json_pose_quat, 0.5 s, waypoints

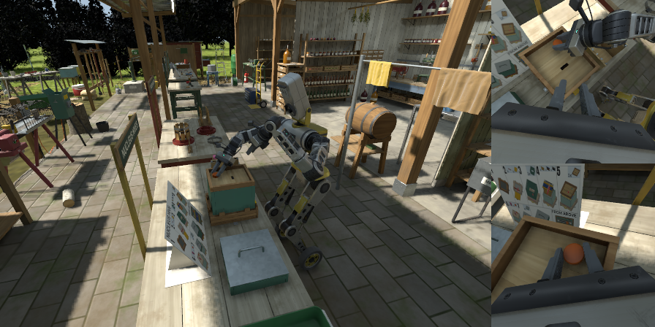R 628 55 236, 70 26 -67, 34 -94 0, 37. L 475 189 395, 28 -54 -80, -89 -46 0, 26. Base. Camera 950 1200 901, -36 -81 -46, -91 41 -1
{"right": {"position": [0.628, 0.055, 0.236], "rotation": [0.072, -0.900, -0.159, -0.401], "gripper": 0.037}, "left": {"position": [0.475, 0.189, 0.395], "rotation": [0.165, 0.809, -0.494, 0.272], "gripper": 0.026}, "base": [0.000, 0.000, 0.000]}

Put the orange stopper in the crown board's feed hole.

{"right": {"position": [0.628, 0.055, 0.233], "rotation": [0.071, -0.907, -0.159, -0.384], "gripper": 0.027}, "left": {"position": [0.477, 0.190, 0.394], "rotation": [0.166, 0.809, -0.494, 0.271]}}
